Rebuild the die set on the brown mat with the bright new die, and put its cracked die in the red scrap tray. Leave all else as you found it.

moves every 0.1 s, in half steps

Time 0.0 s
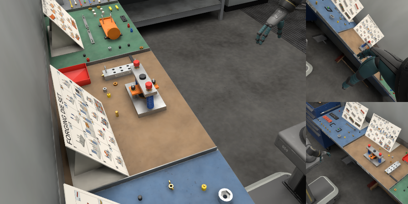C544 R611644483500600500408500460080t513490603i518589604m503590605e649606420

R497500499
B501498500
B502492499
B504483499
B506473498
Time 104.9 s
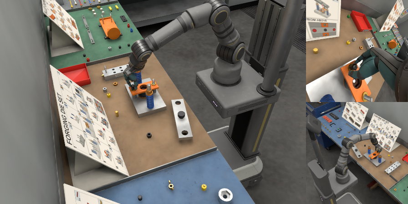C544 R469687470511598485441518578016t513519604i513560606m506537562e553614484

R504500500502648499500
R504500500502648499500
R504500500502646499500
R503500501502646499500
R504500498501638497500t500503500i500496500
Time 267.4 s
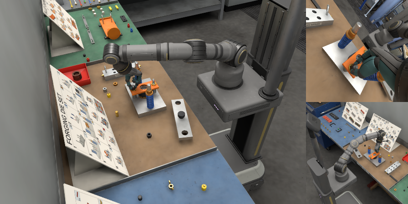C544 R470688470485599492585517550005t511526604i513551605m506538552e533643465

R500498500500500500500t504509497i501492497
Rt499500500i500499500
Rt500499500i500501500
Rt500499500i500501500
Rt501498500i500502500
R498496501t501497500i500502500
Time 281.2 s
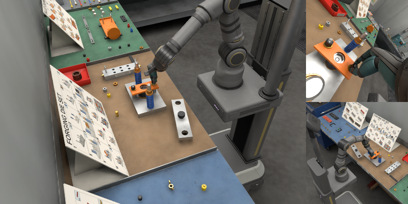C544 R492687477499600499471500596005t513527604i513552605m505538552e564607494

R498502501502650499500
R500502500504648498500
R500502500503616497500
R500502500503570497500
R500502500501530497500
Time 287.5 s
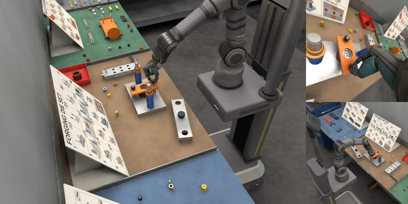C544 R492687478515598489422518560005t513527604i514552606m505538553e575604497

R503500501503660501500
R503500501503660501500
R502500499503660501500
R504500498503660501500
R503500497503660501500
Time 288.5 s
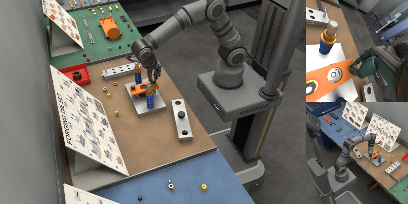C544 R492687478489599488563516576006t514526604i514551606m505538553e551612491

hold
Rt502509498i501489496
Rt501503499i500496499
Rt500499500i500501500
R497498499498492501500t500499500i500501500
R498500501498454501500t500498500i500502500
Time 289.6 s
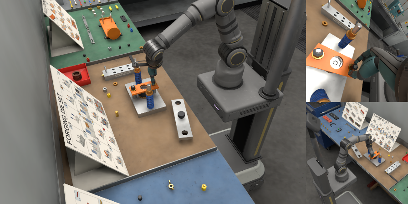C544 R492687477502598483491517598016t513519604i513560605m505537557e561607493

R498498501500354500500m500500505
R498500501500354500500t500500501
R499500498500354500500
R499500498500354500500m500500501
R497498499500360500500
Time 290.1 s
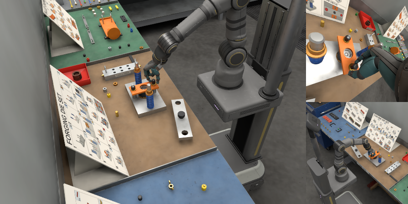C544 R492687477517598493411518543016t513519605i513560605m505537562e576604498

R497498499500366500500
R496498500498372501500
R497498499498372501500
R497498499498370501500
R499498498498364501500
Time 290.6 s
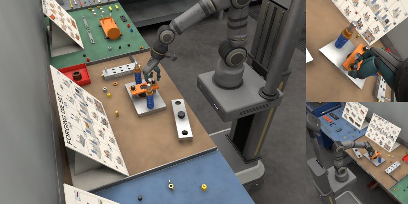C544 R492687478516598509412519456016t513520605i513560605m505537562e576604499

R498498496498358501500
R499500498497354499500
R499500498497352499500
R502500499499352498500
R502500499499352498500
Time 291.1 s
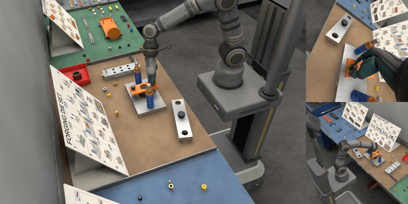C544 R492687477502598518491519402016t513520605i513560605m505537562e563606498

R503500501499352498500
R502500504499354498500
R502500504499354498500
R502500504499354498500
R501500502499354498500
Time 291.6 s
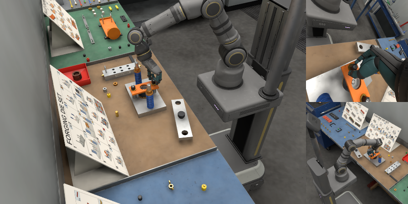C544 R492687478486598511580518442016t513520605i513560605m505537562e549612496

R499500503499376498500t500506500i500494500
R499500503499420498500
R499500503502462499500t499506500i500494500
Rt500506500i501494500
R500500500500496500500t500506500i501494500
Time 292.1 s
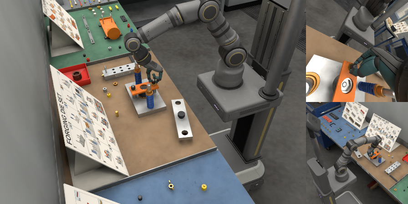C544 R492687478483599502598517494007t513526605i513554606m505537562e546614494

Rt500503499i500496499
R500500500500522500500t501508497i501492497m500500499
R499500498501570502500t501513495i502487495m500500497
R499500498501616502500t501515495i502486495
R497498497501646502500m500500497
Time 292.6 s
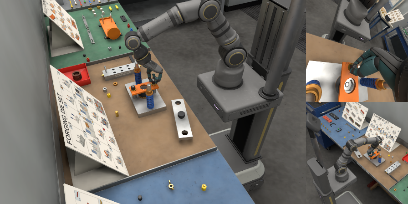C544 R492687477483598507592518467005t513527605i513552605m505537560e547613495

R497498497500656500500m500500497
R495498498498658501500t502515495
R496498500498658501500m500500497
R496498500499658503500
R496498502501658502500
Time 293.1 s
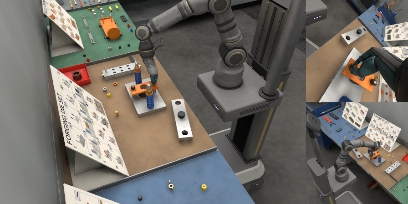C544 R492687477498598518512519402005t512527605i513552605m506537556e559608499

R496498502501658502500m500500498
R496498502498656501500
R497498503499648503500
R497498503499638503500
R499500503501630502500
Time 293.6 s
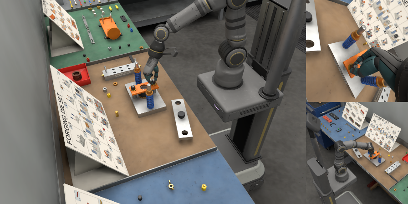C544 R492687478515598511420519443004t512528604i513552605m506537554e575604499

R499498503501626502500
R499500503501628502500
R499500503501630502500t503513496m500501499
R499500503503636501500
R500498504503644501500
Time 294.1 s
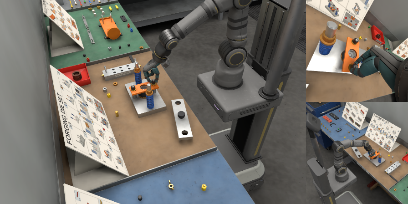C544 R492687477518598494406519528005t512528604i513553605m506538553e577604498

R500498504504652500500
R502498504505658502500
R501498502504660500500
R503500501504660500500
R503500501504658498500
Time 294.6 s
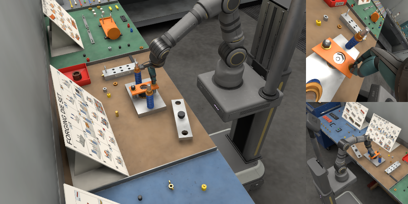C544 R492687478503598482481518597005t512528604i513553605m506538553e563607494

R503500501504658498500
R502498499504644498500
R502498499502600499500
hold
hold
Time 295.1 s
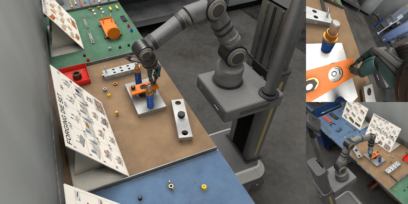C544 R492687478489599487561517577005t512528604i513553605m506538553e551612491

hold
hold
Rt502512496i502487496
R500498500500502500500t501506499i501494499
Rt500499500i500501500
R498498501500492500500t500499500
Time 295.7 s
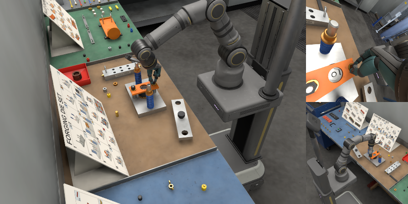C544 R492687477489599487563517576006t513527605i513553606m506538553e551612491

R498500501500450500500t500498500i500502500e515492508
R496500502499402498500t500498500i500502500
R497500503499366498500t500496500i500503500
R496498502499350498500t500494500i500505500m500499504
R498498501500346500500m500498506
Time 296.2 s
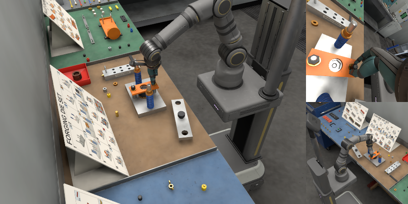C544 R492687477499598483507517598013t512522605i513558606m506538554e558609493

R497498499500344500500i500502500m500498506
R497500499500344500500m500500505
R497500499500344500500m500501504
R497500499500350500500m500500502
R497498499500356500500m500500502
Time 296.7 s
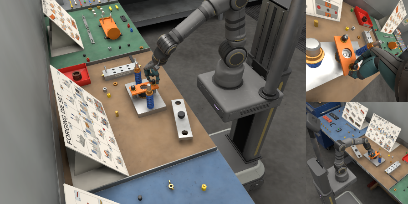C544 R492687477516598491416518551016t512519605i513560606m506537561e574604497

R497498499500364500500
R497498499498370501500
R497498499498374501500
R497498499498374501500
R497498499498370501500
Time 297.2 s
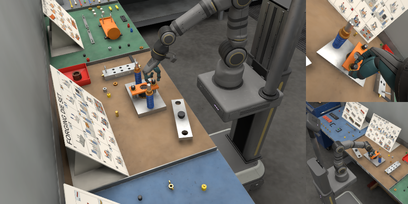C544 R492687478517598508408519464016t512519605i513560606m506536563e577604499

R499498498498362501500
R499500498497354499500
R499500498497346499500
R501500497497344499500
R502500499497342499500
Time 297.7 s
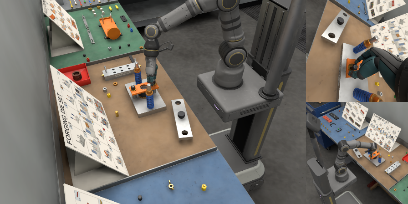C544 R492687477504598518482519403016t512519605i513560606m506536563e564606499

R503500501499342498500
R502500504499342498500
R502500504499344498500
R502500504499344498500
R502500504499348498500t500503500i500496500
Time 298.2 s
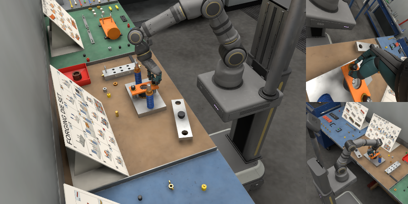C544 R492687477486598511578518441016t512519605i513560606m506536563e549612497

R499500503499384498500t500506500i500493500
Ri500493500
R500500500502474499500t500505500i500493500
R500498500501492502500t500505500i501493500
Rt500505500i500498499
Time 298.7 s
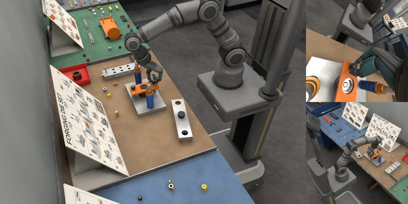C544 R492687477483599503598517487006t512525605i513553607m506536563e546614495

R498500501500502500500t500505499i501493498m500500499
R498500501500540500500t501510497i502488496m500500498
R497500499500588500500t501514495i503483494m500500497
R497500499501630502500
R497500499501650502500m500500497
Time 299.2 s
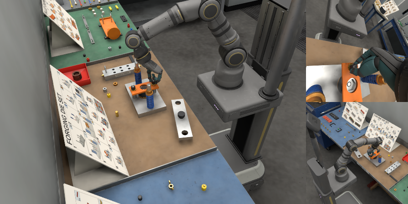C544 R492687477485598509587518454005t512527605i513551606m506537560e548613496

R496498500500656500500t502514495
R496498500498658501500t503514495m500500497
R496498500498658501500
R496498502499658503500
R496498502501658502500m500500497
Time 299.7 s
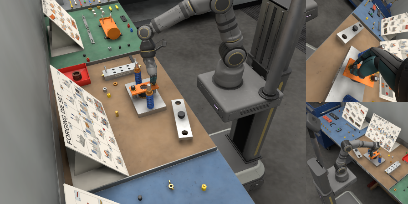C544 R492687477501598519499519402005t512527604i513551606m506537557e561607499

R497500503501658502500
R497500503499652503500
R498498505499644503500m500501498
R500498504499634503500
R500498504499630503500
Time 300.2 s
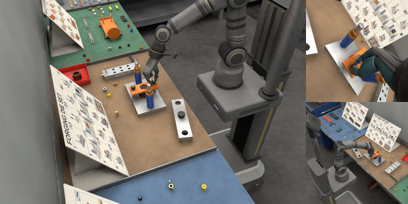C544 R492687478516598510415519452005t512527604i513552606m506538553e576604499

R501500502501626502500
R501500502501628502500
R501500502501632502500
R502498504502640504500t504513496
R502498504503648503500
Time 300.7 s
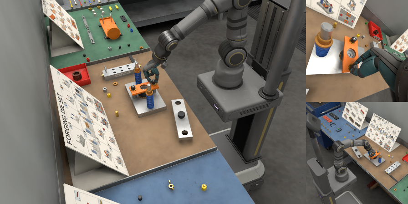C544 R492687478517598493409519538005t512527604i513552606m506538553e576604498

R501498502503652503500
R503500501503656501500
R503500501503658501500
R502500499503658501500
R504500498503658501500
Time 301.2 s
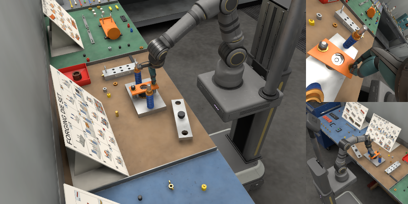C544 R492687478502598483490517598005t513527604i513552606m506538553e561607494

R504498498503656501500
R501498497502626499500
R499498498502580499500
hold
hold
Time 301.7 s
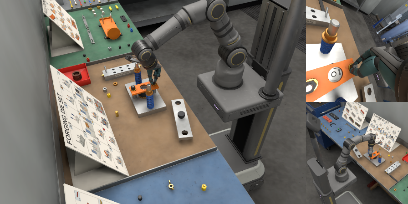C544 R492687478489599488562516577005t513527604i513552606m506538553e551612491

hold
hold
Rt502510497i501489496
Rt500503499i500497499
Rt500499500i500501500
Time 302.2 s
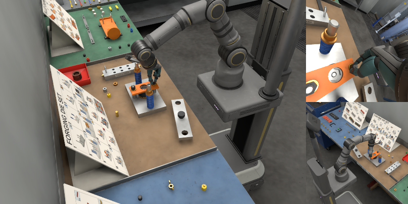C544 R492687478489599488563516576006t513526604i513553606m506538553e551612491

R498500501498492501500t500498500i500501500
R498500501497454499500t500498500i500501500
R498500501499410498500t500497500i500501500
R498500501499374498500t500494500i500506499m500500502
R496498502500360500500i500507499m500499504
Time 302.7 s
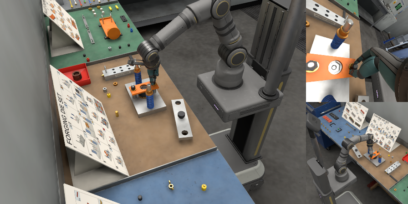C544 R492688477497599483520517596013t512521604i513558606m506538554e555610492

R496498502500356500500i500505499m500500505
R496498502500354500500i500501500m499500505
R497500499500354500500i500499500m499500505
R499500498500354500500m500499504
R499498498500354500500i500499500m500500502
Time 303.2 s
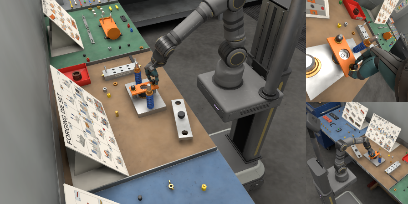C544 R492688477513598488428518568016t512519604i513560605m505536561e570605496

R499498498500354500500m500500502
R497498499500362500500m500500501
R497498499500370500500
R496498500500376500500
R497498499500378500500
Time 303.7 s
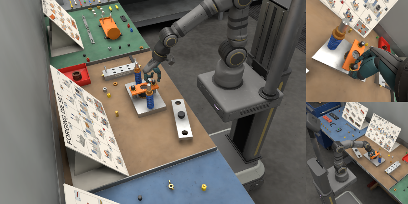C544 R492687477518598504403519482016t512519604i513560605m505536562e578604499

R497500499498376501500
R499500498498368501500
R499500498497360499500
R498498496497354499500
R499498498497352499500
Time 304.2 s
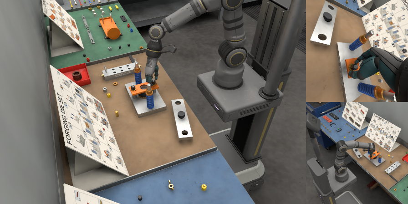C544 R492687477508598517458519411016t512519604i513560605m505536562e570605499

R500498500497352499500
R503500501497352499500
R503500501499352498500e424528498
R503502501499354498500
R502500504499354498500
